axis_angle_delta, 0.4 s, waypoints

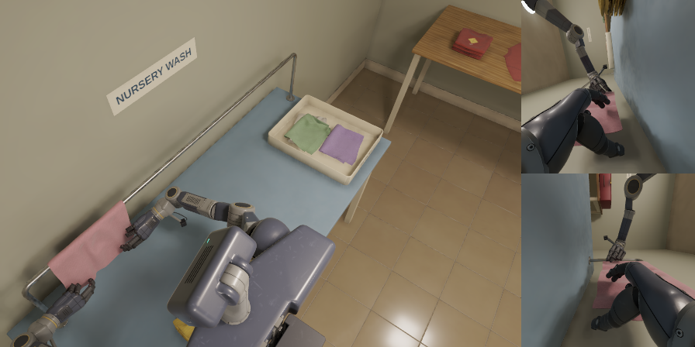R 633 -103 910, 62 54 -57, -45 84 30, 84, tips 15 -3 124, 24 96 125, 6 96 125, -10 40 66, -22 39 60. L 631 141 911, 68 -56 -48, 52 82 -22, 84, tips 15 3 124, 24 -96 125, 7 -96 125, -10 -40 66, -21 -39 60. Base. Camera -145 195 2218, 33 -51 -79, -82 -57 3

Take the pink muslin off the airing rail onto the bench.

right position: 0.1 -0.1 -0.2; rotation: -0.57 0.63 -0.52 0.1; gripper: 8.4; thumb: 0.0 0.0 0.0; index: 0.0 0.0 0.0; middle: 0.0 0.0 0.0; ring: 0.0 0.0 0.0; little: 0.0 0.0 0.0
left position: 0.2 0.2 -0.1; rotation: 0.24 0.85 0.47 0.1; gripper: 8.3; thumb: 0.0 0.0 0.0; index: 0.0 0.0 0.0; middle: 0.0 0.0 0.0; ring: 0.0 0.0 0.0; little: 0.0 0.0 0.0
base: 0.0 0.0 0.0
